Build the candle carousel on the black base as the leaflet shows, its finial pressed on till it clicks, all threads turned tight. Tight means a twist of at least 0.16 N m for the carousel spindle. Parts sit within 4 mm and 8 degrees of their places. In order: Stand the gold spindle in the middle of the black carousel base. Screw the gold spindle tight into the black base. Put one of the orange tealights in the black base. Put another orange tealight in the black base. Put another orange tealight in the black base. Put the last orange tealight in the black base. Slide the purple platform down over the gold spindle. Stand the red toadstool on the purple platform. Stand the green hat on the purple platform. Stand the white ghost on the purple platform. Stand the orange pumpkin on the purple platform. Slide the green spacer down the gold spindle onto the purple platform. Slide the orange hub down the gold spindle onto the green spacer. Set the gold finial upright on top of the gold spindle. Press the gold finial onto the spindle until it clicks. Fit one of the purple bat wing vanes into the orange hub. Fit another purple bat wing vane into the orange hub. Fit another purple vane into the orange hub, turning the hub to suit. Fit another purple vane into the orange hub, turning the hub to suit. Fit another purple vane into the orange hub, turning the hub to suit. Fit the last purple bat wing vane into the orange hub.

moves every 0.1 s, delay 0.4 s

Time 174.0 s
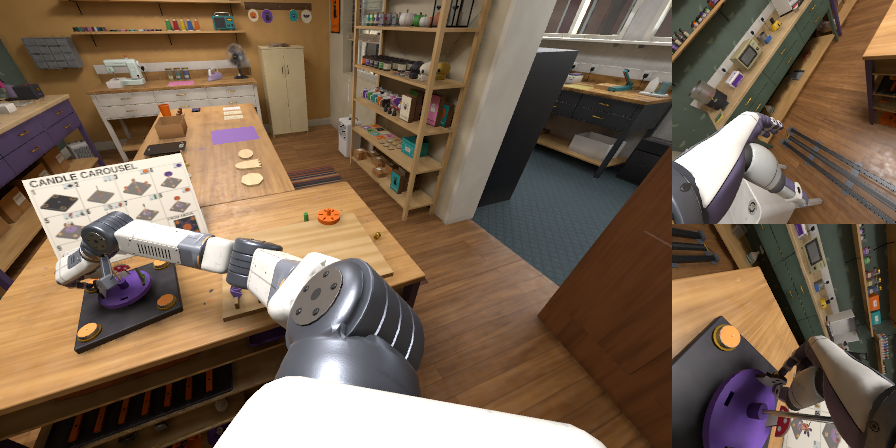C537 R347633364475590535411493455008t515530624i516562625m507543566r490541559l478541553e459597347 L362583175500600500599500484096t515512623i521394624m504394625r487393622l472396602e430580116 E419537

R517474491498502500500m500500502r500500502
R531479495496507501500m500500502
R545484503491515503500m500500502r500499501
R552489513487521505500m500500502r500499501
R550494519484526506500m499500502
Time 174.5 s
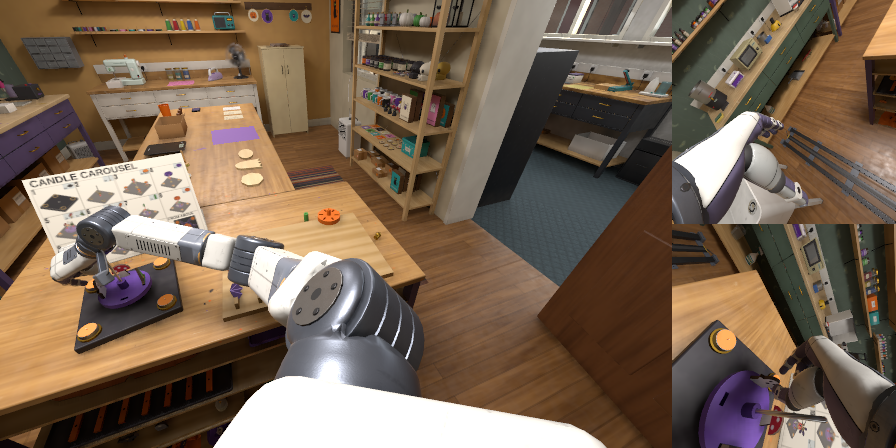C537 R349626363475590534411492455007t515531624i515564625m507543570r490542564l478540559e463596351 L362583175500600500599500484096t515512623i521394624m504394625r487393622l472396602e430580116 E419537

R544499522483528506500m499501502
R538502522482528506500r500500501
R534504520483528506500
R531505520483528506500
R531507520483528506500
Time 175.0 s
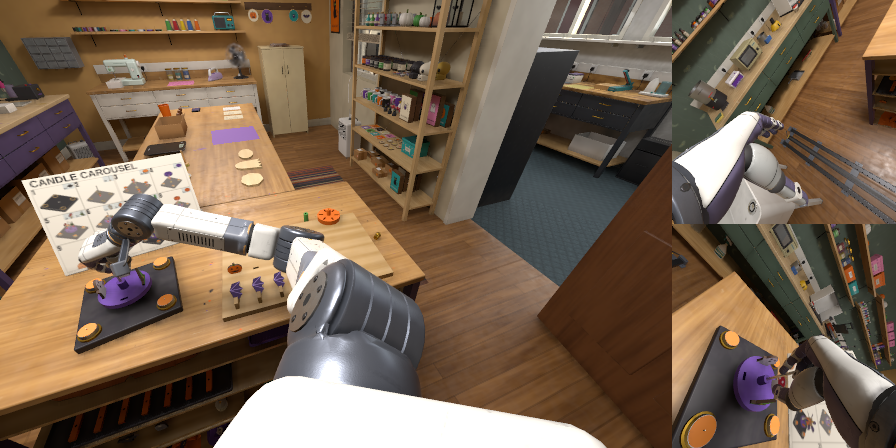C537 R371619366477594524403479489007t515531624i515564625m506543573r490540565l478539559e487599360 L362583175500600500599500484096t515512623i521394624m504394625r487393622l472396602e430580116 E419537

R530508519483528506500
R530510518483528506500
R531512518483528506500
R533515519483528506500
R534517519483528506500
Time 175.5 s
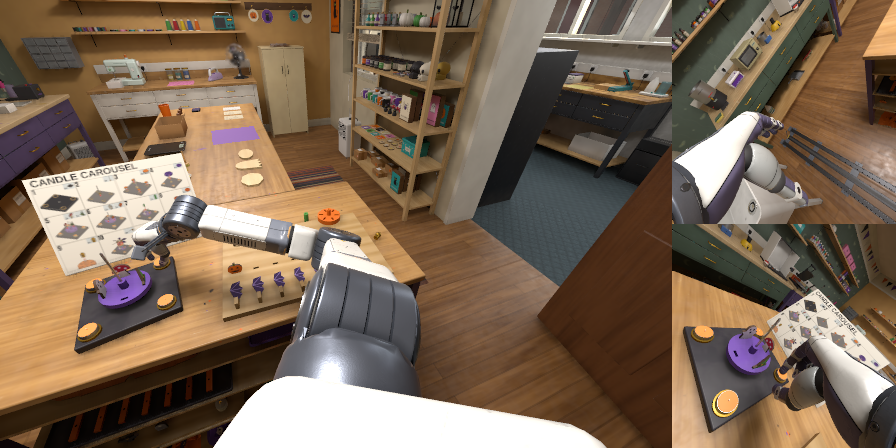C537 R389622376474596506414473543008t515531624i516564625m506544574r490540566l478539559e504603359 L362583175500600500599500484096t515512623i521394624m504394625r487393622l472396602e430580116 E419537

R539520520483528506500
R545523521484527505500
R548524520487522504500
R545522516491515503500
R532522510495508501500
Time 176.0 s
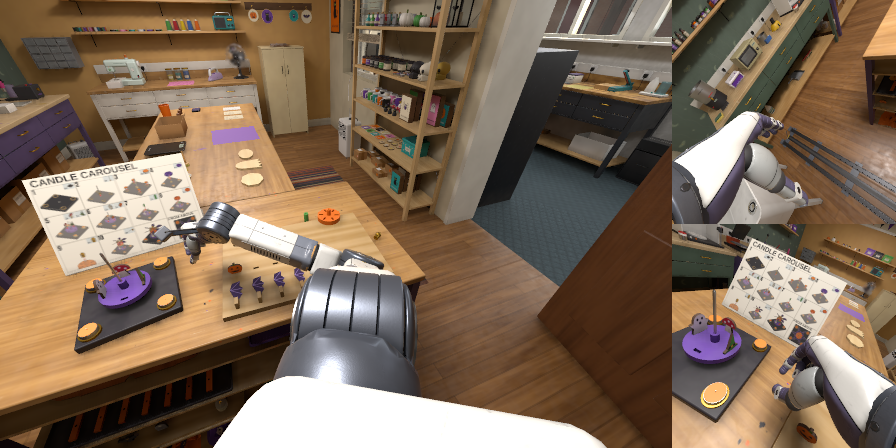C537 R405628385462592493449485584008t515531624i516564625m506544574r490540566l478539559e515615349 L362583175500600500599500484096t515512623i521394624m504394625r487393622l472396602e430580116 E419537

R513525504498503500500
R499525501
R495521499
R496512499
R499506499
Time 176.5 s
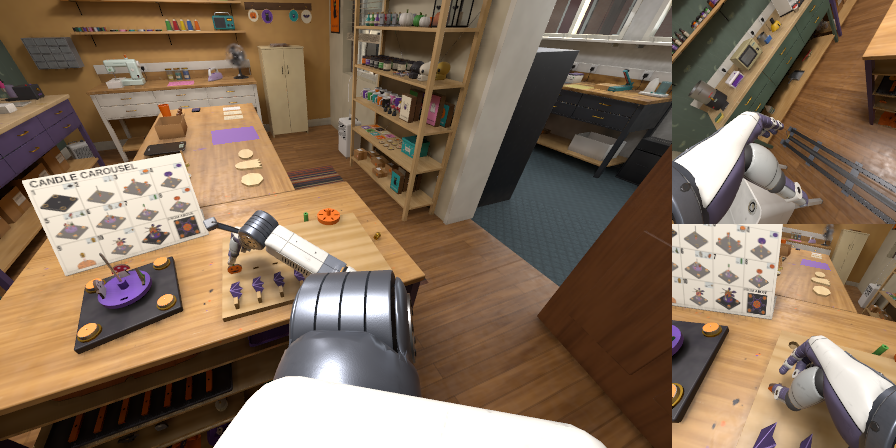C537 R425640393454588490476499597008t515531624i516564625m506544574r490540566l478539559e525622338 L362583175500600500599500484096t515512623i521394624m504394625r487393622l472396602e430580116 E419537

hold
hold
hold
Rt500504500i500497500
hold
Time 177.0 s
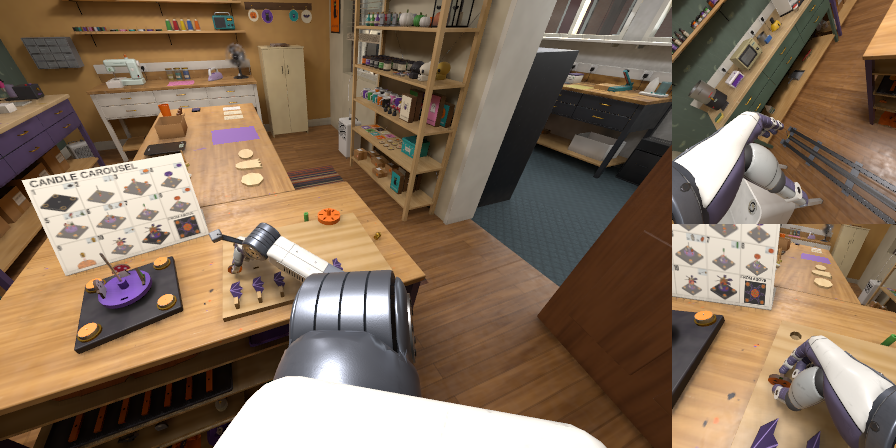C537 R424647393454588489475499597008t515531624i516564625m506544574r490540566l478539559e524624336 L362583175500600500599500484096t515512623i521394624m504394625r487393622l472396602e430580116 E419537

Ri500497500
Rt500503500i500496500
Rt500503500
Rt500503500i500496500
Rt500503500i500496500
Rt500503500i500496500
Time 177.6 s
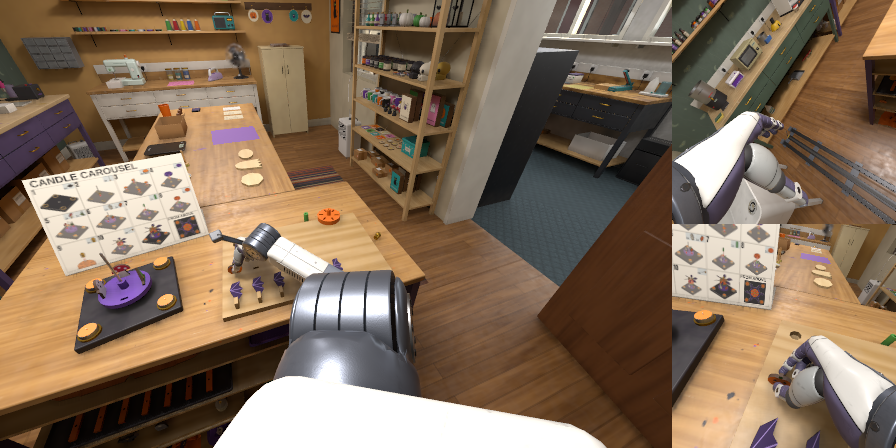C537 R424647393454588490475499597002t515534624i516561625m506544574r490540566l478539559e524624336 L362583175500600500599500484096t515512623i521394624m504394625r487393622l472396602e430580116 E419537

Rt500501500i500498500
Rt501503499i501496499m500500499r500500499
Rt501508497i501492497m501500497r500500497l501500498
Rt501511496i502490496
R500499500m500500497r500500497l501501497
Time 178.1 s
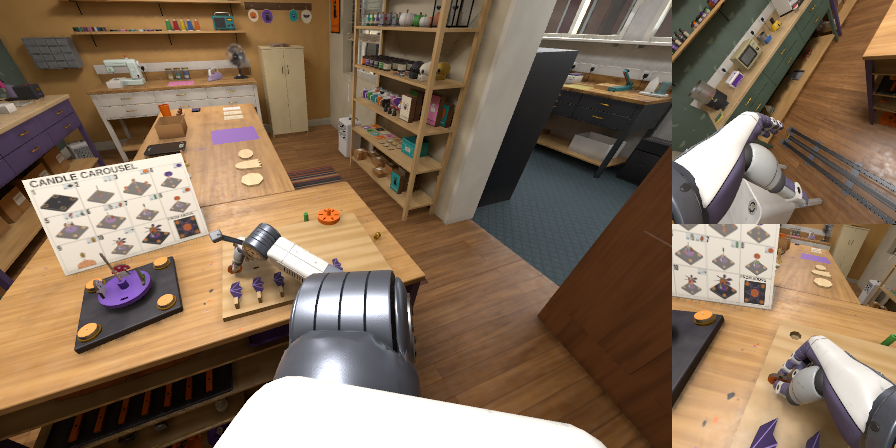C537 R424647393454588490475499597000t515537624i516556626m506544574r490540566l478539559e524624336 L362583175500600500599500484096t515512623i521394624m504394625r487393622l472396602e430580116 E419537

R500492500t501511496i502490496m500500497r500500497e501496505
R498485499t501510497m500500497r500500497l500500498e500495507
R492480496m500500497r500500497l500500498e494495509
R482478491m500500497r500500497l500500498
R466481483500498500500
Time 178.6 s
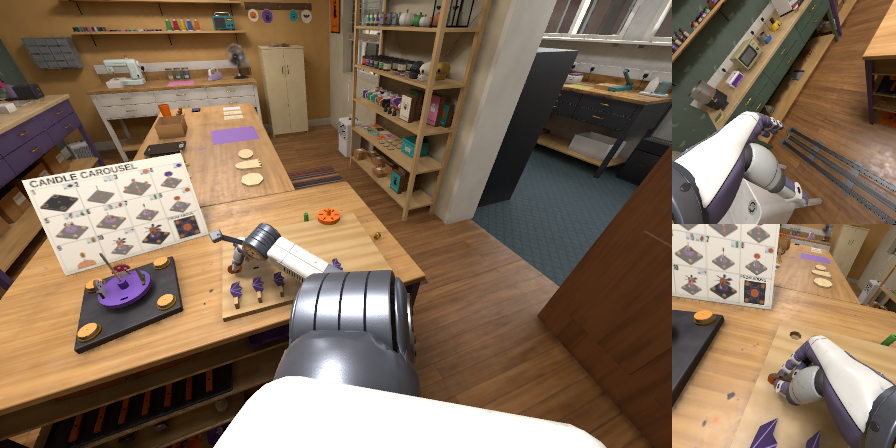C537 R424647393454588490475499597000t515539624i517555625m506544571r490540563l479540556e525623337 L362583175500600500599500484096t515512623i521394624m504394625r487393622l472396602e430580116 E419537

R454486476500496500500m500500497r500501497l500501498
R446488472500494500500
R445488472500493500500m500500497l500501498
R445489471500493500500
R446490471500493500500m500501498r499501499
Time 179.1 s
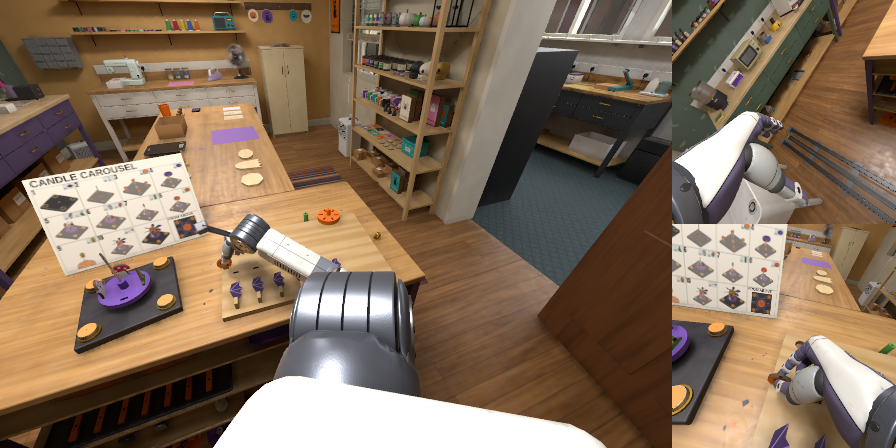C537 R414637388454588489474499597000t515539624i517555625m506544567r490540559l479540554e515622341 L362583175500600500599500484096t515512623i521394624m504394625r487393622l472396602e430580116 E419537

R445491471500492501500
R446493472500493501500
R450497474500495501500
R456500477500496500500
R469505483
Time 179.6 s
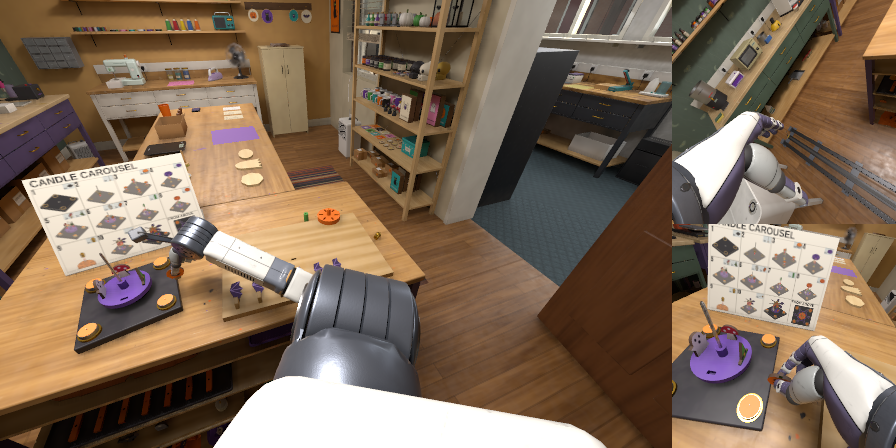C537 R386632373456588484463499593000t515539624i517555625m507545563r490542556l478541551e490621342 L362583175500600500599500484096t515512623i521394624m504394625r487393622l472396602e430580116 E419537

R481507490
R490507495
R496504498
hold
hold
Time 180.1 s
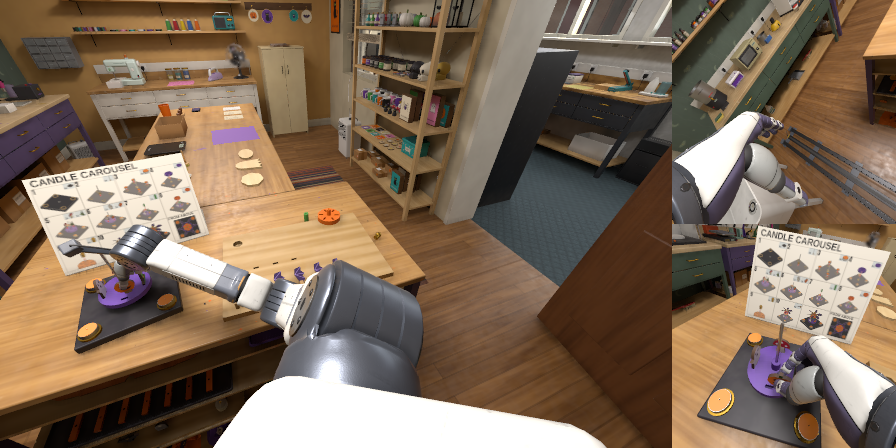C537 R365632362458588480456499590000t515539624i517555625m506545563r490542556l478542551e473619337 L362583175500600500599500484096t515512623i521394624m504394625r487393622l472396602e430580117 E419537

hold
R500501500500503500500
R501502499501505500500
R501503499
R501504499
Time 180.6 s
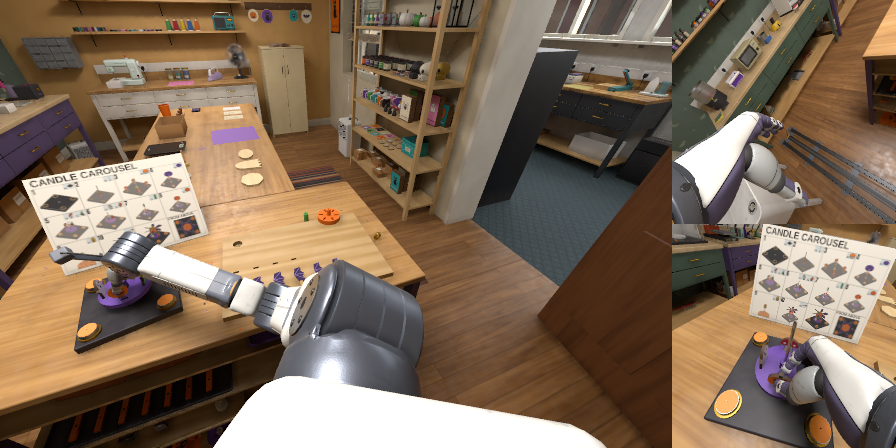C537 R363633361457588480456499590000t515539624i517555625m506545563r490542556l478542551e472620336 L362583175500600500599500484096t515512623i521394624m504394625r487393622l472396602e430580116 E419537

R500505500
R500506500
R500506500e502500502
R500507499
Rt502511496r500501499
